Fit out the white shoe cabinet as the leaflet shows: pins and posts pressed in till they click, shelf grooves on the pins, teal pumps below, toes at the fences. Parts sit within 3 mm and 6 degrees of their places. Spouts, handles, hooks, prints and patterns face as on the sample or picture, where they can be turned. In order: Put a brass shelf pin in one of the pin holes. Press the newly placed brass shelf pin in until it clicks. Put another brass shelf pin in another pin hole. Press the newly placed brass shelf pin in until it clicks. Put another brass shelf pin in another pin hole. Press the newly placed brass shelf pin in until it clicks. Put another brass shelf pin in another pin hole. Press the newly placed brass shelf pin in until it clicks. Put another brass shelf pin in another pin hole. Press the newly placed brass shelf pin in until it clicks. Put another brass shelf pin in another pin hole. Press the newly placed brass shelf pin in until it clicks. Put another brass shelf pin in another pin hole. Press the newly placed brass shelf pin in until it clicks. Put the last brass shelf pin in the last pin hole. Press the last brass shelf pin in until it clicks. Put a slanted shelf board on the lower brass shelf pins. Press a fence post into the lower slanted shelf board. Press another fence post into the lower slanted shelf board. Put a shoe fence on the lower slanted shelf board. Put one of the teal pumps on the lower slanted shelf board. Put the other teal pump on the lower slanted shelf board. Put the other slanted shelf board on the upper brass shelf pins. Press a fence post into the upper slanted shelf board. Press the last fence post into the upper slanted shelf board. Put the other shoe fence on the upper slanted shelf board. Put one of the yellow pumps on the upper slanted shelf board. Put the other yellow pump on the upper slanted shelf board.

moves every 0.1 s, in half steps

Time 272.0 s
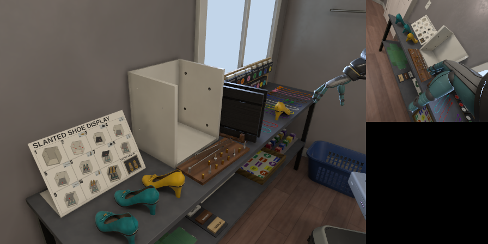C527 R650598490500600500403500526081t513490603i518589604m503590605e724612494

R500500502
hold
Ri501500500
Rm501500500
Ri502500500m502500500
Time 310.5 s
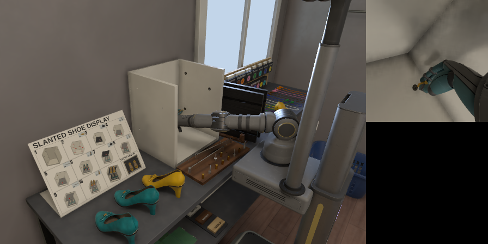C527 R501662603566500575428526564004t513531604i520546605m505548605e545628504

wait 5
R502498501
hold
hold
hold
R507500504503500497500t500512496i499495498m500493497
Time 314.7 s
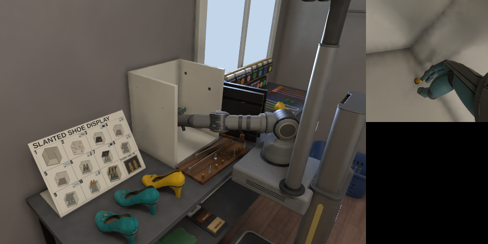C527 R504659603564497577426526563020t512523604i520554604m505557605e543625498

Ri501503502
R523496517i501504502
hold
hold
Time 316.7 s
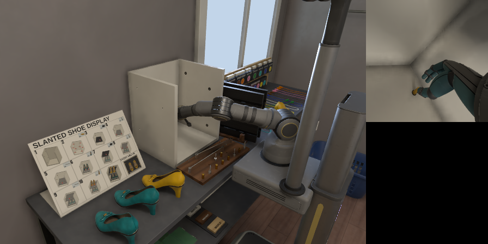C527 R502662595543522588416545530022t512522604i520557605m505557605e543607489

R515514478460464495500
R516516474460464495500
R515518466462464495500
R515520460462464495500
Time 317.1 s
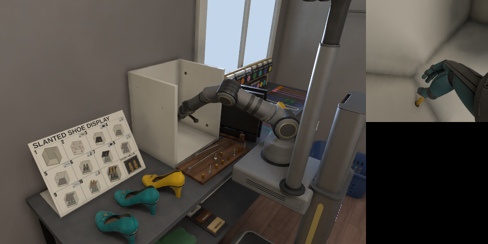C527 R504666591527539588414552504022t512522604i520557605m505557605e549591496

R514524447461462493500
R514526435463462492500
R514528421465462490500
R518528410466462487500
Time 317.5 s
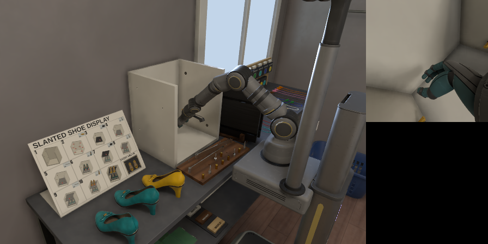C527 R505671581513555583419554477022t512522604i520557605m505557605e561580507

R524526402466462485500
R532522400466460485500
R537512403466460485500
R542506408466460485500
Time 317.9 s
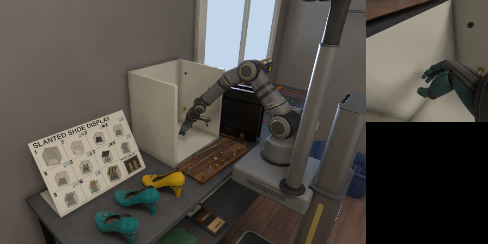C527 R510675565501568573431554451022t512522604i520557605m505557605e574575517

R548498415464462486500
R553492418464462486500
R558488423463462484500
R560486422463462484500
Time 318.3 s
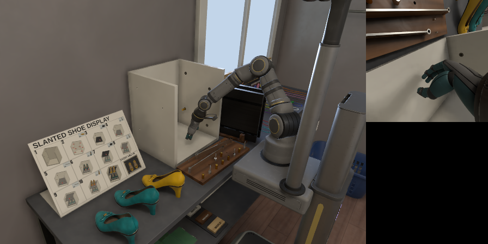C527 R517674552493580560447548430022t512522604i520557605m505557605e588573525

R564484423461462484500
R568484423461464484500
R572484420461464484500
R575486417461464482500
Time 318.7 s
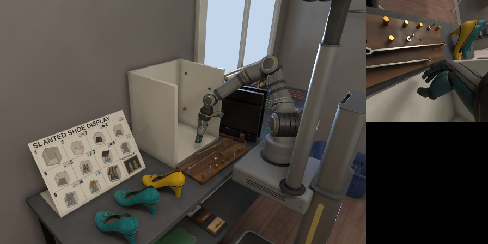C527 R527672540490590542467537413022t512522604i520557605m505557605e599574529

R579486414461464482500
R582488411461464482500
R584490409461466482500
R584492409461466480500
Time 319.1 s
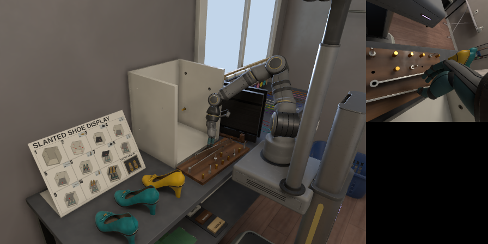C527 R540670525491597523487521403022t512522604i520557605m505557605e607575531

R581496414463470482500
R572502422465472483500
R559510435472478486500
R544516451479484488500
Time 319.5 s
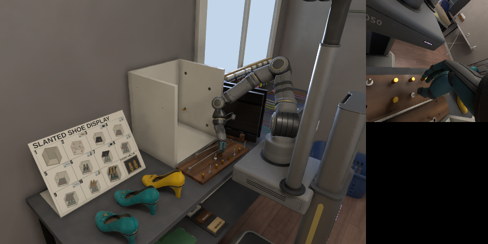C527 R551671513498600505503505400022t512522604i520557605m505557605e611576532

R530522468486490493500
R517526484
R508520492
R503512497
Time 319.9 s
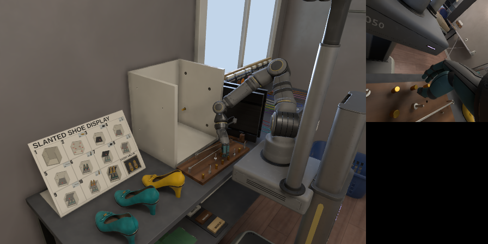C527 R554674510500600500506500400022t512522604i520557605m505557605e611579534

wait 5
R499500502
hold
hold
hold
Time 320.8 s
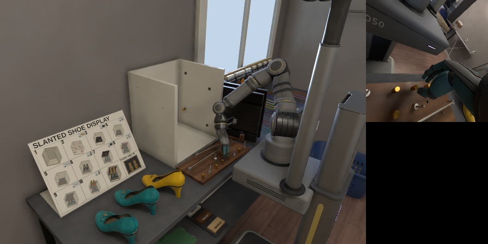C527 R553675510500600500506500400022t512522604i520557605m505557605e610579535

R498510500
R498520500
R498532500
R498538500
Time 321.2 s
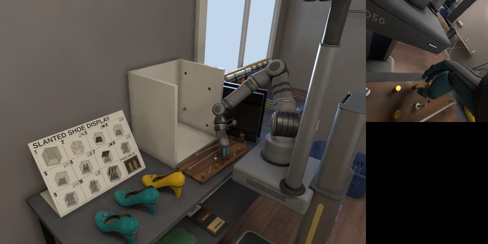C527 R553677510500600500506500400022t512522604i520557605m505557605e609581536

R500538500500498498500
R500534500
R500528500
R500522500500500500500
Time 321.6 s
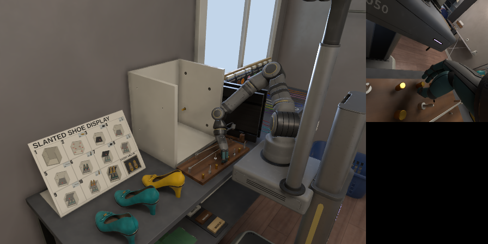C527 R553683510501600500507500400022t512522604i520557605m505557605e607584538

R500514500
hold
hold
Rt500502500i500498500m500497500
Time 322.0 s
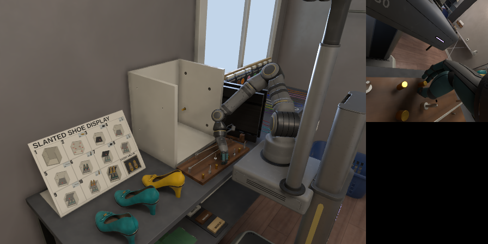C527 R553684510500600500507500400022t512522604i520557605m505557605e606585539

Rt500504500i500496500m500495500
Rt500504500m500495500
Rt500504500i500496500m500495500
Rt500504500i500496500m500495500
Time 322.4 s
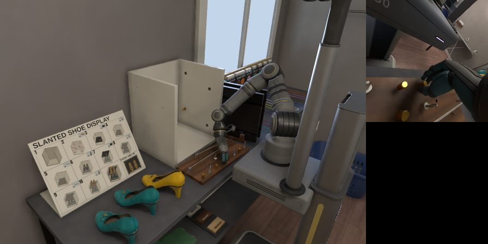C527 R553685510500600500507500400012t513527604i520552605m505551605e606585539

Rt500504500i500496500m500495500
Rt500504500i500496500m500495500
Rt500499500i500496500m500499500
Ri500495500
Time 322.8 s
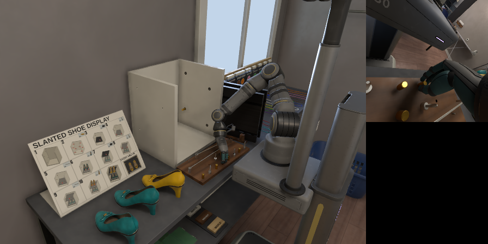C527 R553684510500600500507500400007t513528605i520548605m505548606e606585539

Ri500495500
Rt500502500i500498500m500498499
Rt500507498i499499499m500496498
Rt501510497m500496498
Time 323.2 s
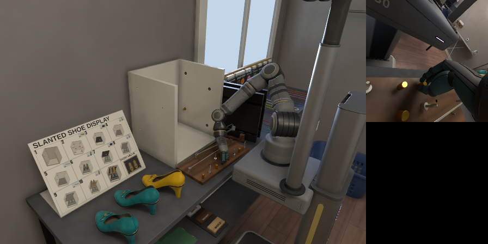C527 R553684510500600500507500400006t513528604i520546605m506547605e606585539

Ri499498499
Rt501507498i499497499m499496499
hold
Rm500495498
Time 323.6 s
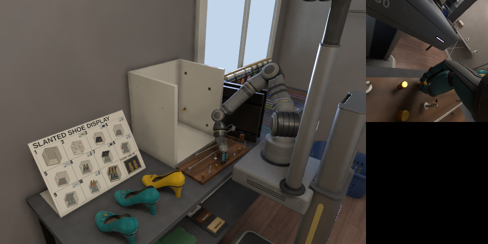C527 R553685510500600500507500400005t513530604i520547605m505547606e606585539

Ri499496499
hold
hold
R500490502
